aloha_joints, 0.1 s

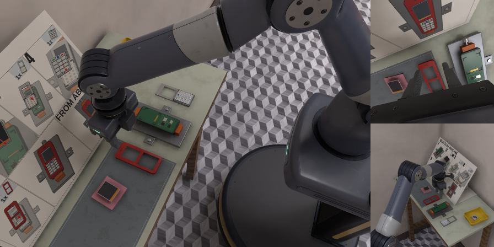R joints -27 52 62 0 66 32, 563 252 60, -1 -1 -100, -9 -100 1, 45. Torso joints 467. Base. Camera 305 514 698, 18 -47 -86, -92 -39 3
[-0.464, 0.910, 1.084, -0.002, 1.155, 0.553, 0.41, 0.467, 0.000, 0.000, 0.000]

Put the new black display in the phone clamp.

[-0.551, 0.952, 1.014, 0.001, 1.177, 0.654, 0.41, 0.467, 0.000, 0.000, 0.000]
